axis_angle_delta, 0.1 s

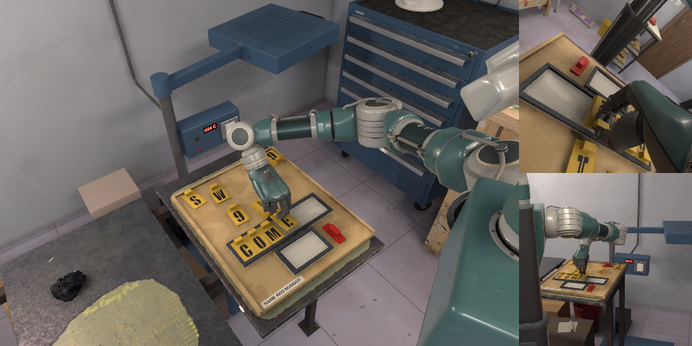R 471 -239 60, -8 4 -100, -91 40 9, 7, tips 15 33 124, 24 55 126, 7 55 125, -10 43 56, -22 42 51. Camera 172 328 808, 38 -62 -69, -87 -50 -4

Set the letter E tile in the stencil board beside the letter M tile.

position: -0.2 -0.1 -0.7; rotation: 0.01 0.68 -0.74 3.4; gripper: 0.0; thumb: 0.3 1.7 -0.5; index: -0.2 -0.9 -0.3; middle: -0.2 -0.8 -0.3; ring: 0.0 0.0 0.0; little: 0.1 0.0 0.1
